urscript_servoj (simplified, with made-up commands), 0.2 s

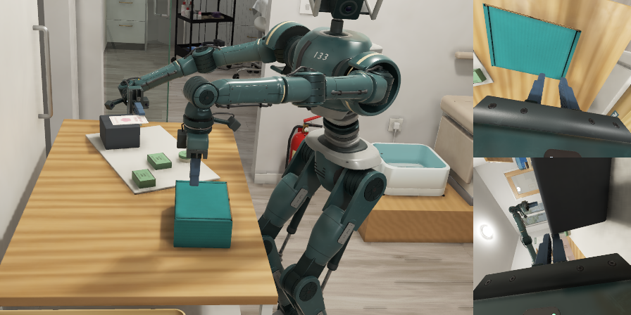R joints 64 50 -84 42 -5 89 -22, 542 -310 945, 13 99 -9, -2 -8 -100, 5. L joints 99 19 -109 21 -71 92 -23, 648 324 1027, 1 -2 -100, 41 91 -1, 28. Torso joints 395. Base. Camera 1203 1447 1639, -47 -79 -40, -87 48 8
right: servoj([1.1114, 0.8743, -1.4725, 0.7381, -0.0925, 1.5531, -0.3847])
right: rq_move(243)
left: servoj([1.7363, 0.3340, -1.8940, 0.3649, -1.2465, 1.6125, -0.4069])
left: rq_move(190)
set_torso([0.395])
set_base([0.000, 0.000, 0.0000])

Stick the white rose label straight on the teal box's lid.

right: rq_move(254)
